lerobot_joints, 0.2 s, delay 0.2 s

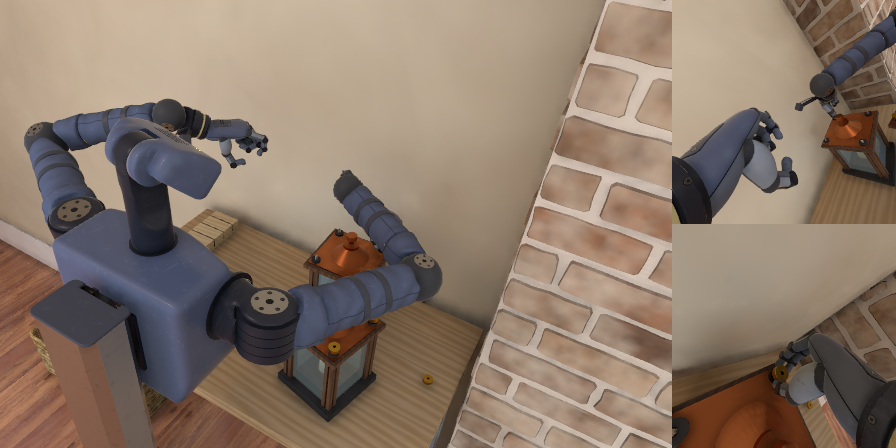R joints 84 32 -85 92 46 -103 103, 619 -199 1074, 4 -3 -100, 66 -75 5, 18, tips 14 30 124, 24 64 126, 6 62 125, -10 43 56, -22 42 51. L joints 98 66 -73 128 83 -46 27, 479 114 1282, 33 -34 -88, -62 63 -47, 18, tips 17 -24 106, 17 -70 108, 6 -44 74, -10 -40 66, -21 -39 60. Torso joints 781. Base. Camera -450 -606 1994, 71 36 -61, 51 -86 7
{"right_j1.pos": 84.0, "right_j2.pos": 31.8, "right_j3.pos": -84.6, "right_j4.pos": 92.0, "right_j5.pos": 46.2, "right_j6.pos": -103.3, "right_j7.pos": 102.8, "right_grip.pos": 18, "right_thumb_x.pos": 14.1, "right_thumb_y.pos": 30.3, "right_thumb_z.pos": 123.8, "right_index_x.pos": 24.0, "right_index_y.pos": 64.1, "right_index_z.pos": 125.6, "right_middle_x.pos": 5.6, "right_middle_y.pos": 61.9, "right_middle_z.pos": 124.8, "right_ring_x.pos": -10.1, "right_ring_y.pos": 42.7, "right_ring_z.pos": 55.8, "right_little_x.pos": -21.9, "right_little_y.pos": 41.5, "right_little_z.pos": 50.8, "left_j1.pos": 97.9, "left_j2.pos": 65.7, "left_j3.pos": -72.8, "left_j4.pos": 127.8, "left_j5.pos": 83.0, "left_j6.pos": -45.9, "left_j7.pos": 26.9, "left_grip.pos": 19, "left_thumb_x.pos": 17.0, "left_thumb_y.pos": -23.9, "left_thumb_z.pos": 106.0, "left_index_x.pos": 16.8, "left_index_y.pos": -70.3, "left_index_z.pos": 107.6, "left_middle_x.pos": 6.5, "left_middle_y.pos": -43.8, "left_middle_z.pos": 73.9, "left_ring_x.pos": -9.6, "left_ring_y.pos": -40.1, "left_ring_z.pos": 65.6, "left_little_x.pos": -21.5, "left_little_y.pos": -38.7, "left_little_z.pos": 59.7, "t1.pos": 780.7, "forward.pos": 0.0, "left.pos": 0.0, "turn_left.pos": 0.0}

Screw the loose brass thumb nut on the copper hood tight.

{"right_j1.pos": 84.3, "right_j2.pos": 39.8, "right_j3.pos": -85.4, "right_j4.pos": 99.4, "right_j5.pos": 46.2, "right_j6.pos": -87.3, "right_j7.pos": 84.2, "right_grip.pos": 27, "right_thumb_x.pos": 14.4, "right_thumb_y.pos": 25.1, "right_thumb_z.pos": 124.0, "right_index_x.pos": 24.1, "right_index_y.pos": 69.2, "right_index_z.pos": 125.9, "right_middle_x.pos": 5.8, "right_middle_y.pos": 65.4, "right_middle_z.pos": 124.7, "right_ring_x.pos": -10.6, "right_ring_y.pos": 42.1, "right_ring_z.pos": 56.2, "right_little_x.pos": -21.5, "right_little_y.pos": 41.5, "right_little_z.pos": 50.8, "left_j1.pos": 97.8, "left_j2.pos": 65.7, "left_j3.pos": -72.9, "left_j4.pos": 127.9, "left_j5.pos": 82.8, "left_j6.pos": -45.8, "left_j7.pos": 27.0, "left_grip.pos": 19, "left_thumb_x.pos": 17.0, "left_thumb_y.pos": -23.3, "left_thumb_z.pos": 106.2, "left_index_x.pos": 16.7, "left_index_y.pos": -70.6, "left_index_z.pos": 107.6, "left_middle_x.pos": 6.5, "left_middle_y.pos": -43.4, "left_middle_z.pos": 73.8, "left_ring_x.pos": -9.6, "left_ring_y.pos": -40.1, "left_ring_z.pos": 65.7, "left_little_x.pos": -20.9, "left_little_y.pos": -38.9, "left_little_z.pos": 59.2, "t1.pos": 781.4, "forward.pos": -0.1, "left.pos": 0.0, "turn_left.pos": 0.0}
